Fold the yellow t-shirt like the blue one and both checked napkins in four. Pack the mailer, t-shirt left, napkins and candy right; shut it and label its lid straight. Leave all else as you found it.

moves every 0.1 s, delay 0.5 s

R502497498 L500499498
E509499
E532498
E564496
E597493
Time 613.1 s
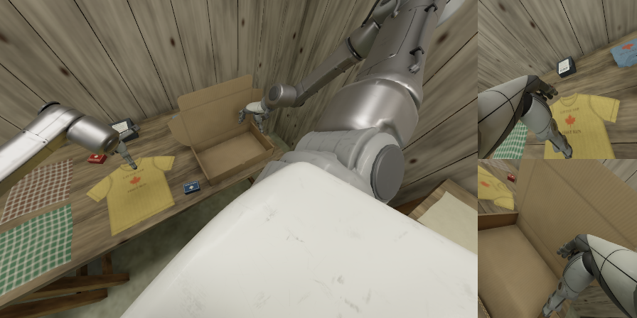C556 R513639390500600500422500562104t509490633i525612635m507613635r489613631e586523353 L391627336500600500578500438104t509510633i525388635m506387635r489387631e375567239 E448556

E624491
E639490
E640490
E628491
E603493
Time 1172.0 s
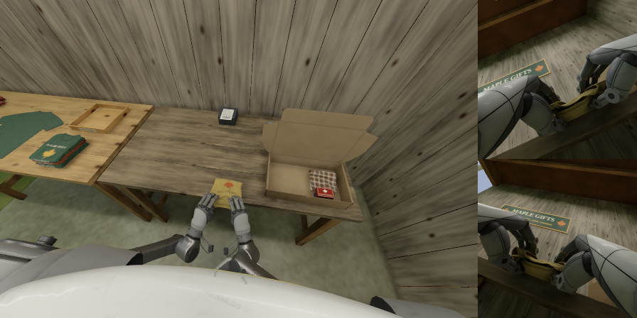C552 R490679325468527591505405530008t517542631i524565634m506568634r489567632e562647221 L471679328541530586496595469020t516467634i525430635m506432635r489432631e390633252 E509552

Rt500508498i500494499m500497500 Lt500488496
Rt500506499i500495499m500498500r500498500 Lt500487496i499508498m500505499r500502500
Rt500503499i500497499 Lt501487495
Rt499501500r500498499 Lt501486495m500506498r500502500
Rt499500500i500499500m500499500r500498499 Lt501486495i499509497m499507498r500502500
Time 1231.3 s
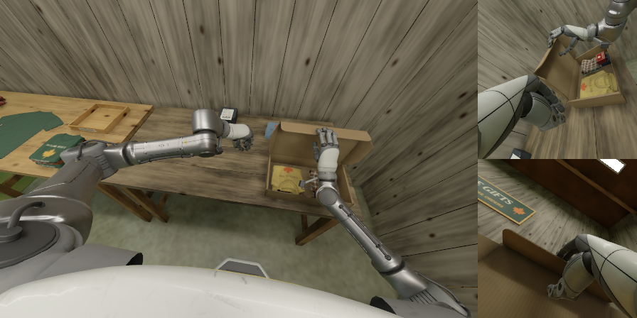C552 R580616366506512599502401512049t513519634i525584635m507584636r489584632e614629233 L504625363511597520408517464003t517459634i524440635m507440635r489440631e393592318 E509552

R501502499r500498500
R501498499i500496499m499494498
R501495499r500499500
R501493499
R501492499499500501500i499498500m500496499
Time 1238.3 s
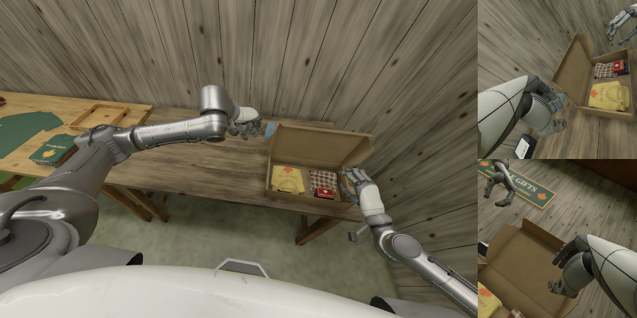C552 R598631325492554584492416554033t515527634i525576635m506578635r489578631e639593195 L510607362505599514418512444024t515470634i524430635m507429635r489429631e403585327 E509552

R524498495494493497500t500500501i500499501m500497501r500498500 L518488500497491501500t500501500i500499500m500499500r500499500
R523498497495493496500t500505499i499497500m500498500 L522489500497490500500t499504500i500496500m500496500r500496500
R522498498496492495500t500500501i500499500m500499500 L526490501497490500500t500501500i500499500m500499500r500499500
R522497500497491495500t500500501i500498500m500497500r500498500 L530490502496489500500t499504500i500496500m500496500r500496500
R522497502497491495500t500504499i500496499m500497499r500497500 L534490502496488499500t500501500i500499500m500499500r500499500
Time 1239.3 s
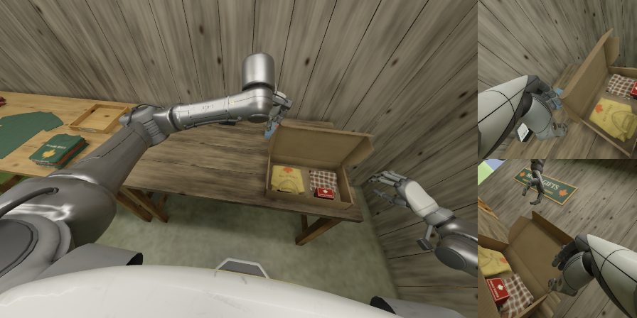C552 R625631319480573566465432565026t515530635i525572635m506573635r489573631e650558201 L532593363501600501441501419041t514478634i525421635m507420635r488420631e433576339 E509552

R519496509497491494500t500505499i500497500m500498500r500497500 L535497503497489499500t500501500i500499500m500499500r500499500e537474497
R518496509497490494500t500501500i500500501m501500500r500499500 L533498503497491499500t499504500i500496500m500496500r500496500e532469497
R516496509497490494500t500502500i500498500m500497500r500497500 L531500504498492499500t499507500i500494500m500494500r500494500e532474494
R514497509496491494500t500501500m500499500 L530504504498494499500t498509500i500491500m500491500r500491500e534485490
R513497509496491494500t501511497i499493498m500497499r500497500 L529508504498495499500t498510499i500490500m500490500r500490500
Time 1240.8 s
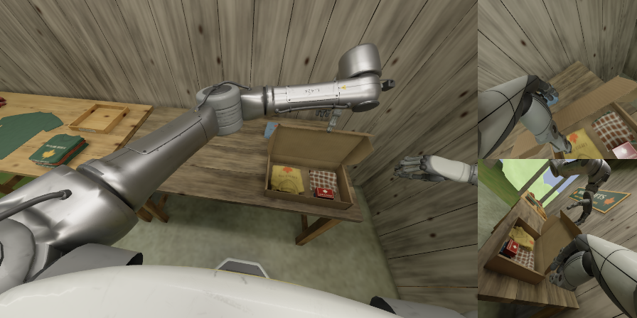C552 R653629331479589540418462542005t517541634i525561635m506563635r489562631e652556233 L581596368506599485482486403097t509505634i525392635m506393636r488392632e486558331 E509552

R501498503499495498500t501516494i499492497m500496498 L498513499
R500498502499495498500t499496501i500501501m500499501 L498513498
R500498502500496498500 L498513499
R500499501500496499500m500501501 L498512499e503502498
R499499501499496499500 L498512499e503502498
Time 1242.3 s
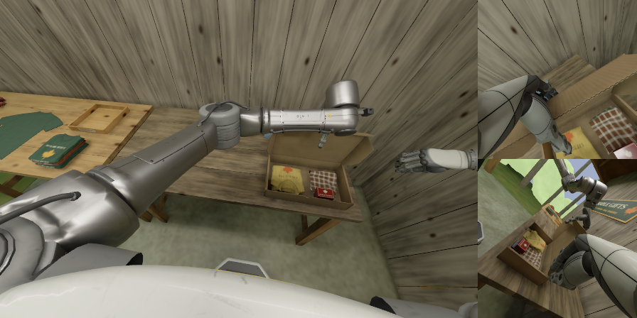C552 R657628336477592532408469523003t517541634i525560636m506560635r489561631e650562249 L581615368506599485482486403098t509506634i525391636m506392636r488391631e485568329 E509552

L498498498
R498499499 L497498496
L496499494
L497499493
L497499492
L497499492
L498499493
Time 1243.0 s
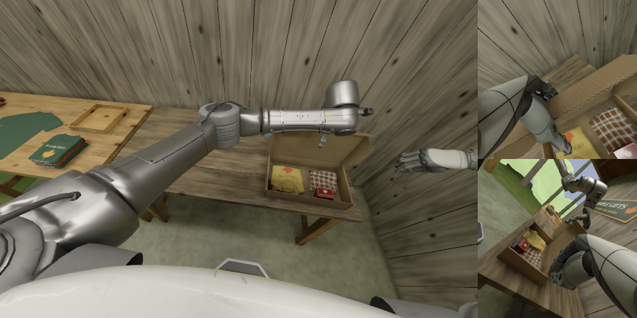C552 R657628336477592532408469523003t517541634i525560636m506560635r489561631e650562249 L581614367506599485482486403098t509506634i525391636m506392636r488391631e485568329 E509552

L498500493
L497500493501500500500
L497500493
L497500493501500500500
L498500493
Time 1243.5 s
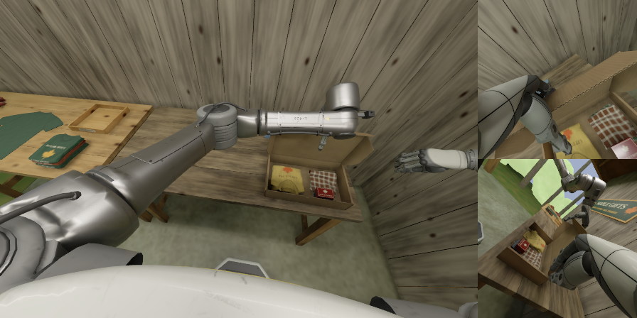C552 R656629336477592532408469523003t517541634i525560636m506560635r489561631e650563249 L580614364506599485482487402098t509506634i525391636m506392636r488391631e483570330 E509552

L498500493501500499500
L498500493
L497501493501500500500
L497501494
L498501494
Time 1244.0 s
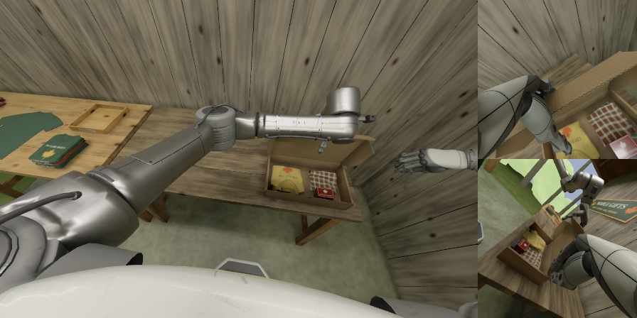C552 R656629336477592532408469523003t517541634i525560636m506560635r489561631e650563249 L580615361506599487482488402099t509506634i525391635m506391635r488391631e482571330 E509552

L498501493501500500500
L498501493m501501500
L497501493
L497501493
L498501493501500499500
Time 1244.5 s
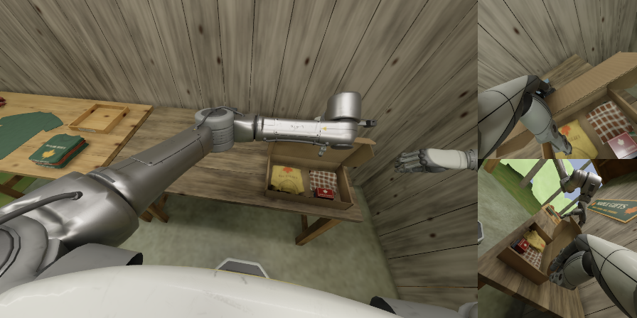C552 R656629336477592532408469523003t517541634i525560636m506560635r489561631e650563249 L579616358507599489482490402099t509506634i525391635m506391635r488391631e481573330 E509552

L498501494
L498501493501500500500m500502500
L498501493
L498501493i500501500
L497501493501500500500m499502500
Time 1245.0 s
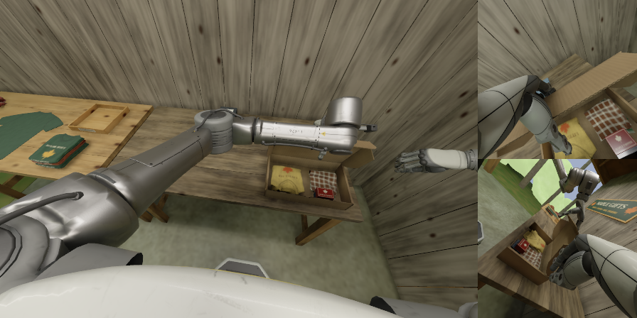C552 R656629336477592532408469523003t517541634i525560636m506560635r489561631e650563249 L579617355507599490482491402099t509506634i525391635m507391635r488391631e481574330 E509552

L497502493
L498502493
L498502494
L498502494501500499500
L498502494e500500500
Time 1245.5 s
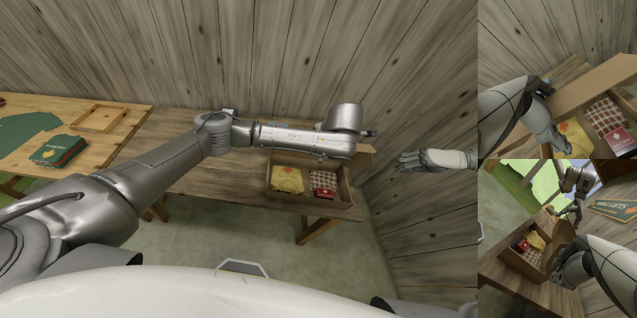C552 R656629336477592532408469523003t517541634i525560636m506560635r489561631e650563249 L578618353507599492483493402099t509506634i525391635m507391635r488391631e480576330 E509552

L497502493
L497502493500500500500m501502501
L498502493501500500500
L498502493
L498503493
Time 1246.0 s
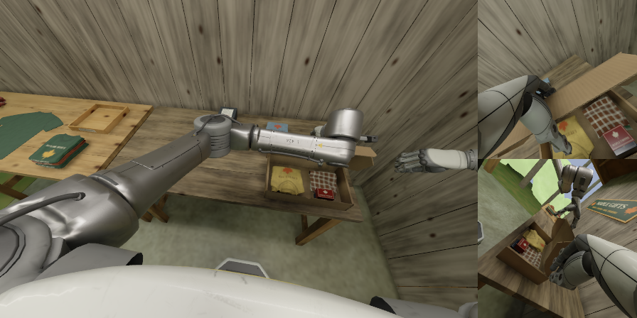C552 R657629336477592532408469523003t517541634i525560636m506560635r489561631e650563249 L578619350508599494483495402099t509506634i525391635m506391635r488391631e479578329 E509552

L498504494500500500500
L498504494501501500500i500502501
L498504493m500504501
L498504493500500500500r501501500
L498505493
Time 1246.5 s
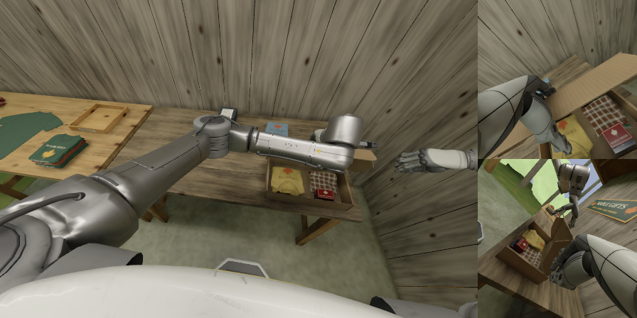C552 R657628336477592532408469523003t517541634i525560636m506560635r489561631e650563249 L577620347508600495483497402099t509506634i525391635m507391635r488391631e479578330 E509552

L498505493i500503501
L498505493499500500500m499505501
L498506492500500500500i500504500m499505500
L498504494m499504500
L498501496m500502500
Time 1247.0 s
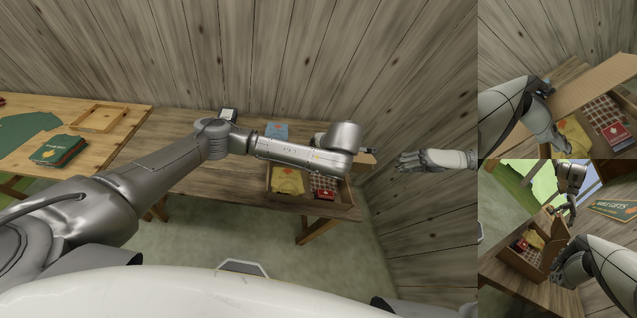C552 R657628336477592532408469523003t517541634i525560636m506560635r489561631e650563249 L577622345509600498482500402100t509506634i525390635m507390635r489390631e479580329 E509552

hold
Li500501500m500501500
hold
hold
Li500501501m500501500
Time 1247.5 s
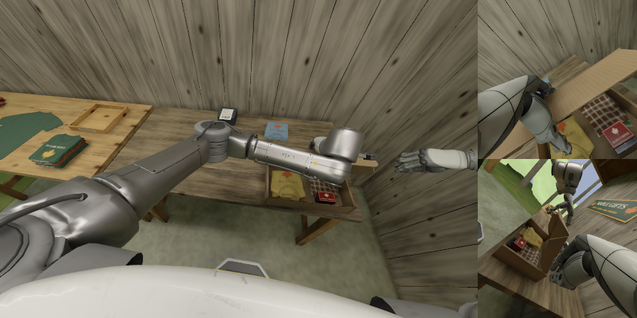C552 R657628336477592532408469523003t517541634i525560636m506560635r489561631e650563249 L576624342509600499482500402097t509506634i525393635m506393635r489391631e478582328 E509552

Li500500501
R497494499500499499500
R495486499 Lm501500501
R493480498499500499500
R492478498498500499500
R490477499498499499500 Lm500501500
R488475500498499499500
R485475501497499498500
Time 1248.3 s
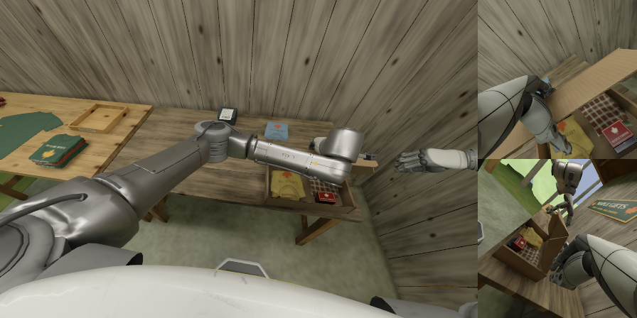C552 R656628336477592532408469523003t517541634i525560636m506560635r489561631e650562249 L576624342508600498482500402098t509506634i525392636m506392635r489391631e478582328 E509552

R483475500497499498500
R480477501497499498500
R477479501497499499500
R475481502497499499500
R474485502497499498500
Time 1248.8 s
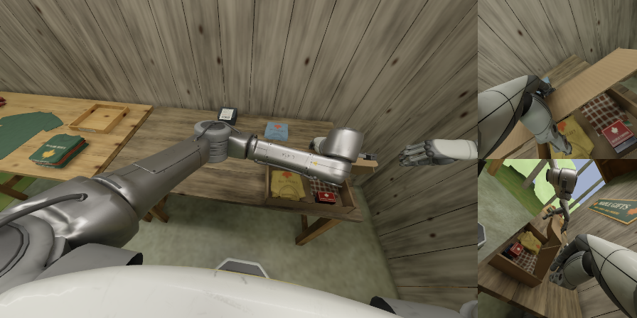C552 R652617336479593528407472523003t517541634i525560636m506560635r489561631e651553246 L576624342508600498482500402099t509506634i525391636m507392636r489391631e478582328 E509552

R471490503497500499500 Li500502500
R468494504498500499500
R461497505
R452499505 Lt500499499m500501499
R449500506e498499510
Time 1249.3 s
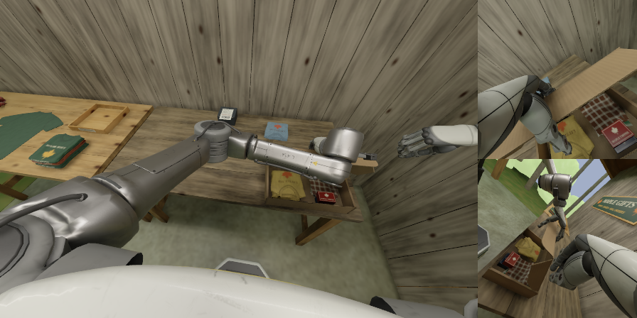C552 R642606337482596522405477523003t517541634i525560636m506560635r489561631e652545244 L576624342508600498482500402099t509506634i525391636m507391636r489391631e478582328 E509552

R451500506e498500511
R462500504 Lt500501500m499501500
R477501501 Lt500501501
R489503499 Lm499501501
R496506498
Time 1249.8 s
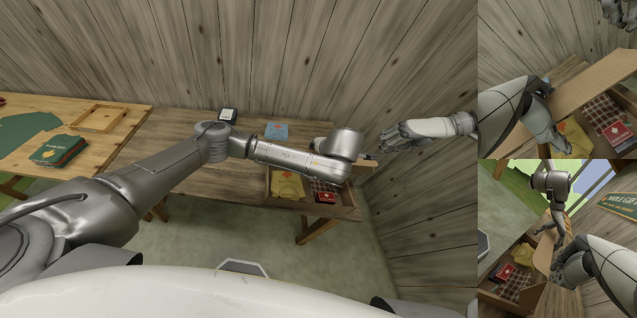C552 R623603340484597519405480523003t517541634i525560636m506560635r489561631e651542244 L576624342508600498482500402098t509506634i525392635m507392635r489391631e478582328 E509552

R498508498 Lm500501501
R498510498
R499510498
R499509497 Lm501501500
R499506498 Lt500499500i499502501
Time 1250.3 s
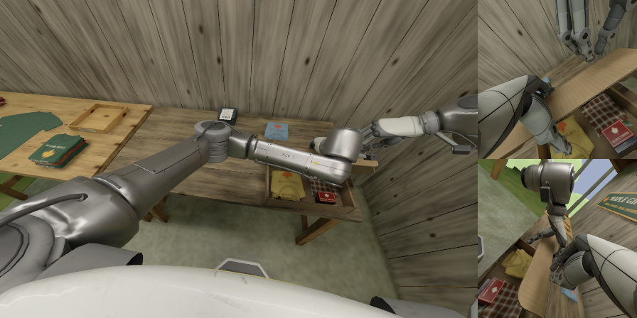C552 R606604342484597519405480523003t517541634i525560636m506560635r489561631e651542247 L577624342509600498482500402099t509507634i525391635m506391635r489391631e479582328 E509552

hold
hold
Lt500501500i500501500m500499500r499499500
R499502499 L499500499t500502500i500499500
R498504497 L499499498500499500500r500499500
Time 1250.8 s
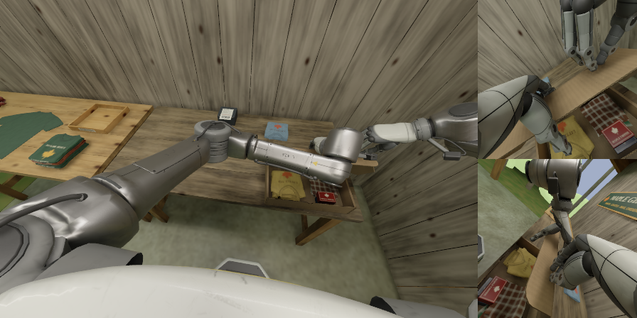C552 R606610341483597519405479523002t517541634i525560636m506560635r489561631e651545247 L577624342509600498482500402099t509507634i525392635m506391635r489391631e479582328 E509552

R498505496t500498501 L499499497
R498506496499500500500 L499499497500499500500t500501500i500499500m500498500r500498500
R498506495t500497501 L499499496501499500500t500501500
R498506495 L499499496501499500500r500499500
R498507494 L499499496500499500500t500499500
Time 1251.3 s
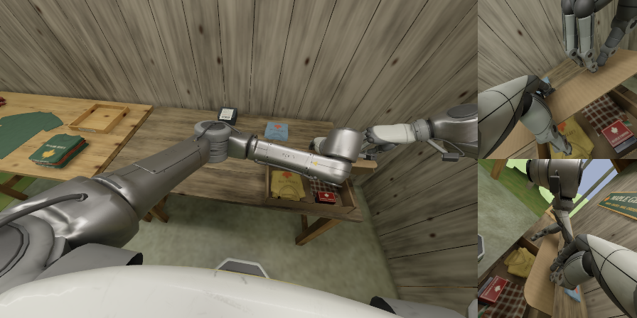C552 R606610341483597519405479523002t517542634i525560636m506560635r489561631e651545248 L577624342509600498482500402100t509507634i524391636m507391635r488391631e479582328 E509552

R498507494 L500499496500498500500
R499507494t499496501 L499500496
R499507495t499495501 L499500495
R498508495t499494501 L499500495i501500500m500501500
R498508494t499493502 L499500495i501501500m499502500
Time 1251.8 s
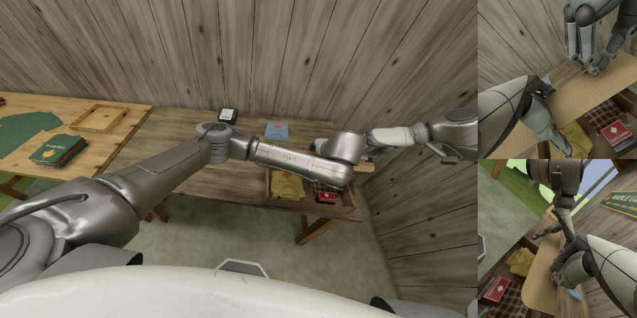C552 R606612340484597519405479523001t517542634i525560636m506560635r489561631e651545247 L577624341509600499484501401103t509509633i524390636m507389635r489389631e480582328 E509552

R498509493t499493502m500501501 L499500494501500499500m499503500
R499509493t499492502 L499501494i500502500m500504500
R499509494m500502502 L499502494500500500500i501502500
R500509494t499492502 L500502493m500503501
R500510494m501503503 L500502493
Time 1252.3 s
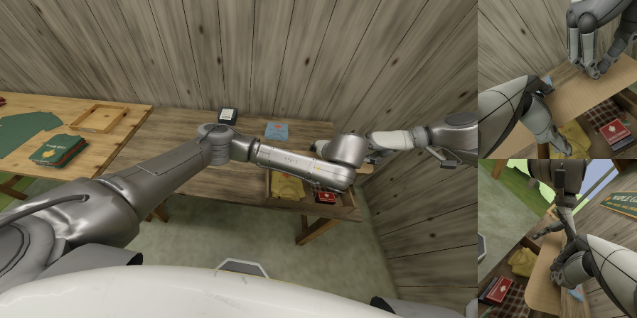C552 R606614338484597519405479523000t517544634i525560636m506559634r489561631e652545245 L577624339509600500486501401104t509508633i525388635m507387635r489388631e481583327 E509552

R500511493498500500500m501504503 L500503493500501500500e501499500
R500512493t499494501 L500503493i501502500
R500513493 L500503493i501502499
R500500500500500500500m500505503 L501500501500500500500i502501499
Rt499497501 L502499503499500500500i502501499
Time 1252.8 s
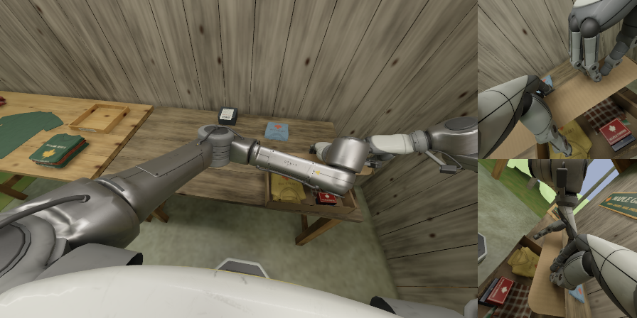C552 R606615336483597520405479523002t517541634i525560636m506558634r489561631e653545244 L577625337509600501487502401103t509508633i524389635m506389635r489388631e481584327 E509552

L501500500i502502501m501504501
Rt500498501 L499500498499501500500i501504501
Rt500499500 Li500503502m502505501
hold
R499502500m500502501
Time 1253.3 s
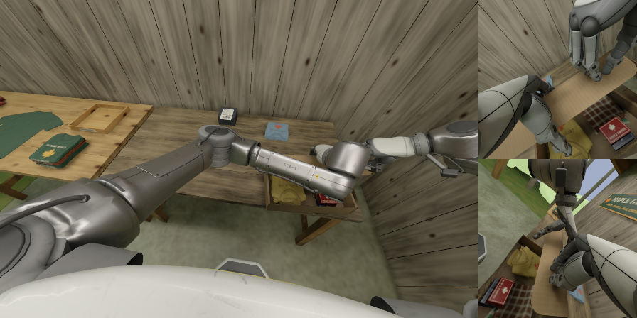C552 R606615334483596521405479523006t516538635i525560636m507560636r489561631e653545242 L577625336510600503488504401104t509508633i525388634m506388635r489388631e482584327 E509552

R499499500t500501500r500499500 L500501499499501500500i499504501m501505500
R500495500
R500491499t500501500 L500500500i499504501m501505500
R500488499t500501500m500499499 L500499500i499504501
R501487499m500498499r500501500 L500499500
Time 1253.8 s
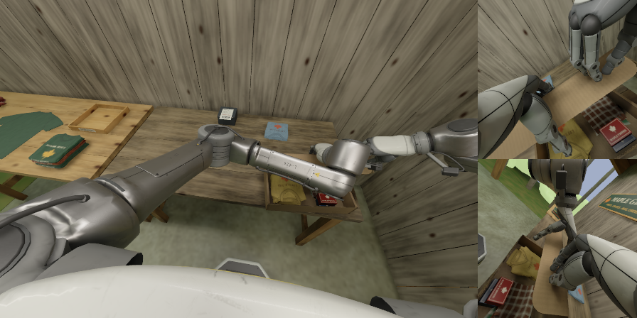C552 R605615334483596520405478523006t516538635i525560636m507561636r489561631e652545242 L576625336509600502488503401104t509508633i526387635m506388635r489388631e481584327 E509552

R502486498m500498499 L499498501m501504501
R503485498 L499496502498499500500
R504484499t500499500i500501500m500501500r500501500 L499495503m500501501
R506483499498502500500t499496500i500504500m500504500r500504500 L499493504497498501500m500500501
R510483500496505499500t500499500i500501500m500501500r500501500 L499490505496497501500m500499500
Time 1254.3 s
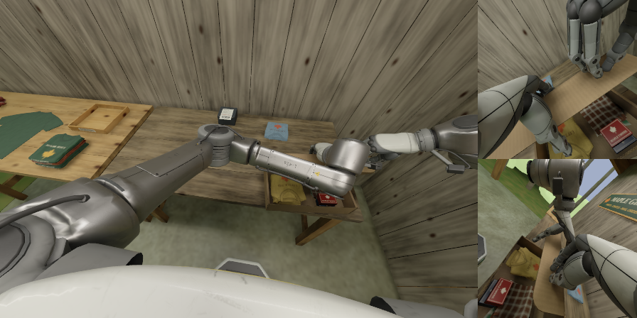C552 R605612334483597520405479523005t517540635i525560636m507562637r489560631e652543241 L577625337509600502487503401102t509508633i525389635m507390635r489388631e481584327 E509552

R517483501494506498500t500497500i500503500m500503500r500503500 L500488506497497500500i500500501e505489502
R522483502494506498500t500500499i500501500m500500499r500501500 L500489506497497500500e504485504
R525485504494507498500t499496500i500504500m500504500r500504500 L500489506497498500500m499500499e503483505
R525489506494507499500t500499500i500501500m500501500r500501500 L499491507497498500500i500499500m499499499e502486504
R522494510494508499500t499496500i500503500m500504500r500503500 L499492507498499500500e502491502
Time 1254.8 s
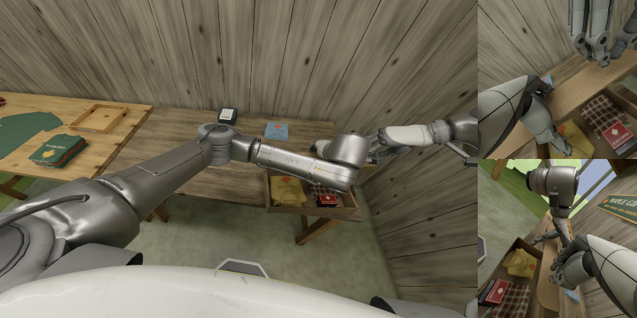C552 R608604334483597519405479524006t517539635i525562636m507562636r489562631e652539240 L577623338508600499489499401100t509508633i525391636m507392636r489388631e481583327 E509552

R520498515494509499500t500499500i500501500m500501500r500501500 L499494507498500500500i500498499e502494501
R518501521494510500500t499496500i500504500m500504500r500504500 L499495507
R517504526495510500500t500499500i500501500m500501500r500501500 L499495507499500500500
R515505529496510500500t499496500i500504500m500504500r500504500 L499496507498500500500
R514506529496509500500t500499500i500501500m500501500r500501500 L499497506
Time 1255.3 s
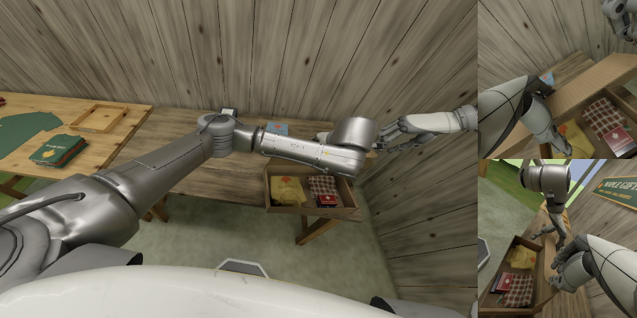C552 R621596336488599510409485538013t516536635i525565636m507565635r489566631e651536241 L577618342508599493494493400101t509508633i525391636m507391635r489388631e482576329 E509552

R512506528497507500500t499496500i500504500m500504500r500504500 L499497505
R509506524497506499500t499494500i500506500m500506500r500506500 L498497504499500500500
R504503513t499491500i500509500m500509500r500509500
R500500503t498490500i500510500m500510500r500510500
Rt498490500i500511500m500510500r500511500
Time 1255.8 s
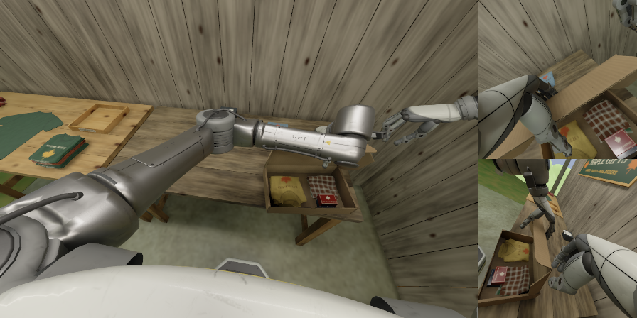C552 R631598348488599501417489555020t516532634i525569636m507569635r489569631e650540252 L577616346508599489494490401102t509508633i525389635m506390635r489388631e482573330 E509552

Rt498490500i500510500m500510500r500510500 L499499498
R498499499t499493499
hold
hold
L498492499
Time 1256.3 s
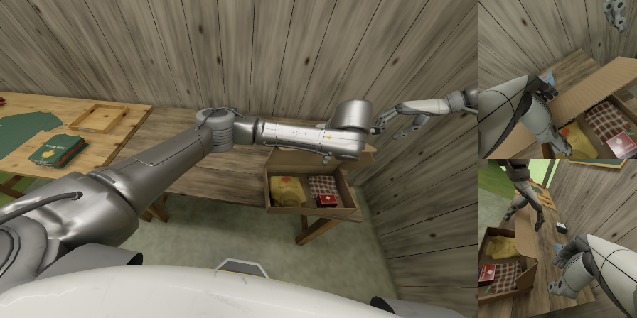C552 R636601357487599497422492562041t514522635i525579636m507580635r489580631e647544262 L577615348508599488494488401102t509508633i525389635m506390635r489388631e482573329 E509552

L498485499i500501500m500501500r500501500
L499481499e502481504
L499480498t500499500i500501500r500502500e502473506
L498479499r500501500e503478504
L499480499t500499500i500501500m500501500r500501500e502479503
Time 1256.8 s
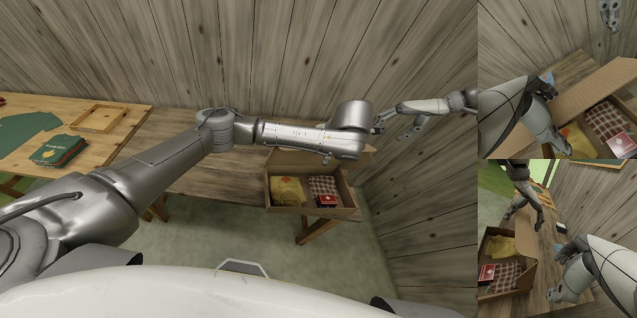C552 R636601358488599498422492562061t512512634i525589636m507589635r489590631e647544262 L577615348508599488494488401102t509508633i525389635m506390635r489388631e482573330 E509552

L499480499t500499500e502481502
L498480499t500498500i500503500m500503500r500502500e502480502
L498483499t500497501i500502501m500502501r500504500e501479502
L498486498501501500500t500492502i500505501m500503501r500506500e503482501
L498487494503503500500t501497500i500503500m500503500r500502500e500486501
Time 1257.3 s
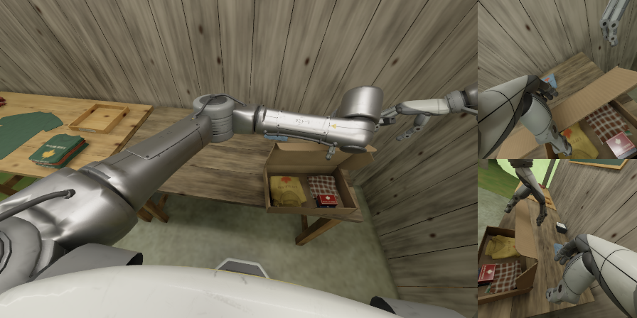C552 R636601358488599498422492562061t512512634i525589636m507589635r489590631e647544262 L577606348508599488494488401100t509507633i525391635m506390635r489390631e482564332 E509552

L496490488506506501500i500503499m500504499r500503500
L493492479507508502500t500500499i500502500m500505500r500504500e498489502
Re498500505 L490491471507508502500t500497500i500504500m500505500r500505500e497480503
L488492466508508502500t501496500i500505500m500505500r500505500e496476502
L487493463508509501500t501495500m500505500r500505500e500471499
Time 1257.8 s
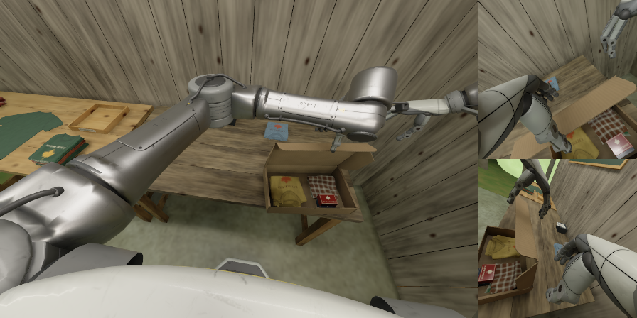C552 R636601358488599498422492562061t512512634i525589636m507589635r489590631e647544262 L577597348508599488494489401093t510503635i524394636m506393636r489395631e482553334 E509552

L487498463507509502500i500504500m500505500r500505500e502479498
L488500466508509503500t501496500i500505500m500505500r500505500e505487497
L489509469508510504500t501496500m500505500r500505500
L489519470508512504500t501495500i501505500m500505500r500505500
L488531470509512504500t501493500i501505500m500505500r500505500
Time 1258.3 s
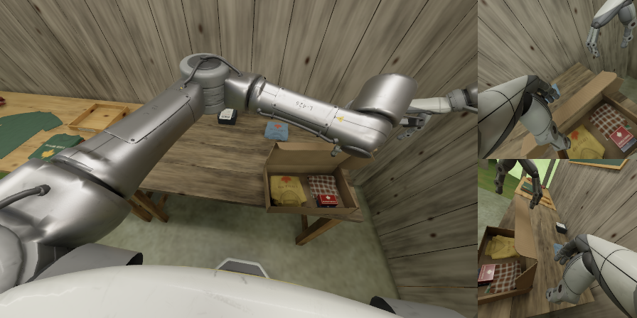C552 R636600358488599498422492562061t512512634i525589636m507589635r489590631e646543262 L574592337505600501480502402081t511499634i524401636m506401635r489401631e479543335 E509552

L487539471509512504500t501491500i500506500m500505500r500505500
Re499503503 L488545473509512504500t502490500i500505500m500505500r500505500e514518494
L490548476508512504500t501496500i500506500m500506500r500506500e516518492
Re499502504 L493547480508511504500t501497500i500505500r500505500e517520491
L494544483508510504500t501496500i500506500m500506500r500505500e516524490
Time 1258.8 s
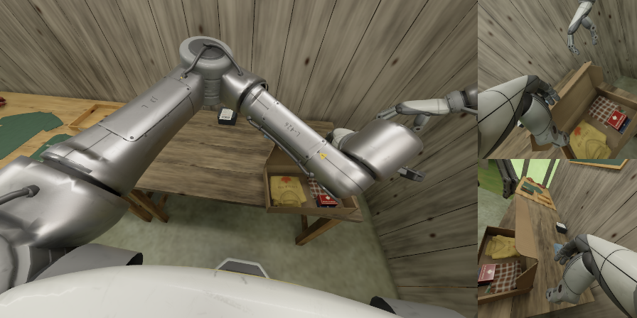C552 R636601358488599498422492562061t512512634i525589636m507589635r489590631e646544263 L568596320501599516462515409067t512492634i525408635m506409635r489409631e481538334 E509552

L496541487506508502500t501492500i500505500r500505500e507536493
L497539490504506501500t501496500i500505500m500505500r500505500e498548495
L498537491503504500500t501497500i500505500m500505500r500505500e493552494
L498536491503504500500t501497500i500505500m500505500r500504500e491552492
L499535491504504500500e490550490
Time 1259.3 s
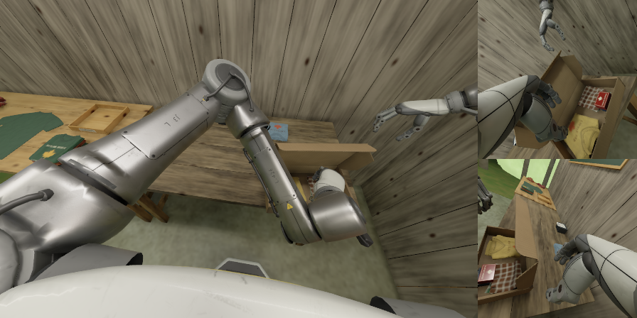C552 R636601358488599498422492562061t512512634i525589636m507589635r489590631e647544263 L563621308500594533441527424048t513482634i525417636m506418635r489418631e489548330 E509552

L500535493504504500500t501496500i500502500m500502500r500502500e488548488
L501534494503504499500i500503500e486544487
L501532494503503499500t500501500i500501500e486542486
L500530495503503500500t500501500i500501500e485540485
L501529496502503500500t500495499i500503499m500502500r500501500e485537484
